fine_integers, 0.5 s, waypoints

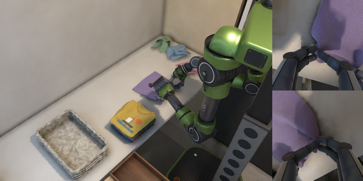R 420 -122 852, 14 12 -98, -74 -65 -18, 0, tips 0 -7 142, 12 8 144, -12 7 144. L 429 13 851, 6 -13 -99, 40 -90 14, 0, tips 0 7 142, 12 -9 145, -12 -8 145. Base. Camera -140 978 2050, 44 -54 -72, -77 -64 1
41992,-12201,85234,-27091,12310,-1116,0,0,-672,14163,1151,789,14428,-1151,673,14375,42915,1268,85109,29349,6255,422,0,0,718,14217,1151,-927,14512,-1152,-779,14452,0,0,0

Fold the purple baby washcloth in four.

41682,-12148,84821,-27080,12318,-1093,0,0,1493,12797,1151,-1070,13515,-1152,-1066,13490,42610,1287,84848,29346,6264,411,0,0,-1540,12838,1151,1144,13488,-1151,1096,13453,1,-7,-5
